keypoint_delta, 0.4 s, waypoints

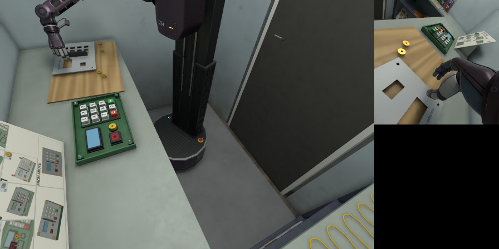R -603 549 887, 0 100 0, 47 0 -88, 34, tips 13 16 105, 20 62 105, 5 63 106, -8 34 56, -18 33 50. Base. Camera 1501, 5 77 64, 100 -7 0

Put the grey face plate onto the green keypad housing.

R500500502502500496497500504t500500500i500501500m500500500r500500500l500500500 B491446414
